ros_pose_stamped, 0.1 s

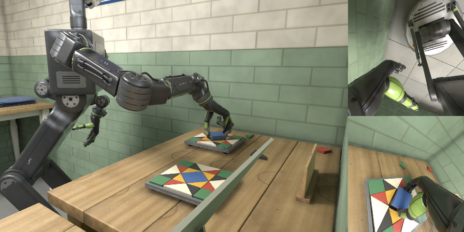R 569 -181 868, 0 -1 -100, 100 8 0, 54, tips 15 11 125, 24 80 125, 6 80 126, -10 43 56, -22 42 51. L -62 193 755, -86 -22 -46, -38 -32 87, 96, tips 15 12 123, 21 -106 124, 4 -106 125, -13 -107 122, -28 -104 102. Base. Camera 298 -1105 1135, 10 97 -21, 99 -10 0
right_pose: {position: {x: 0.5692, y: -0.1808, z: 0.8683}, orientation: {x: 0.679, y: 0.734, z: -0.001, w: 0.002}}
right_gripper: {position: 0.0537}
right_thumb: {thumb_x: 0.0153, thumb_y: 0.0111, thumb_z: 0.1246}
right_index: {index_x: 0.0241, index_y: 0.0797, index_z: 0.1253}
right_middle: {middle_x: 0.0062, middle_y: 0.0799, middle_z: 0.1255}
right_ring: {ring_x: -0.0104, ring_y: 0.0431, ring_z: 0.0556}
right_little: {little_x: -0.0218, little_y: 0.0418, little_z: 0.0506}
left_pose: {position: {x: -0.0624, y: 0.1926, z: 0.7551}, orientation: {x: 0.727, y: -0.449, z: -0.362, w: 0.372}}
left_gripper: {position: 0.0960}
left_thumb: {thumb_x: 0.0150, thumb_y: 0.0120, thumb_z: 0.1231}
left_index: {index_x: 0.0211, index_y: -0.1057, index_z: 0.1242}
left_middle: {middle_x: 0.0040, middle_y: -0.1062, middle_z: 0.1253}
left_ring: {ring_x: -0.0125, ring_y: -0.1069, ring_z: 0.1215}
left_little: {little_x: -0.0281, little_y: -0.1044, little_z: 0.1022}
base: {forward: 0.0000, left: 0.0000, turn_left: 0.000}

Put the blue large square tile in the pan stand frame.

right_pose: {position: {x: 0.5682, y: -0.1811, z: 0.8684}, orientation: {x: 0.679, y: 0.734, z: -0.001, w: 0.002}}
right_gripper: {position: 0.0391}
right_thumb: {thumb_x: 0.0161, thumb_y: 0.0226, thumb_z: 0.1237}
right_index: {index_x: 0.0236, index_y: 0.0742, index_z: 0.1245}
right_middle: {middle_x: 0.0060, middle_y: 0.0743, middle_z: 0.1244}
right_ring: {ring_x: -0.0106, ring_y: 0.0434, ring_z: 0.0554}
right_little: {little_x: -0.0214, little_y: 0.0417, little_z: 0.0506}
left_pose: {position: {x: -0.0622, y: 0.1927, z: 0.7550}, orientation: {x: 0.728, y: -0.449, z: -0.362, w: 0.371}}
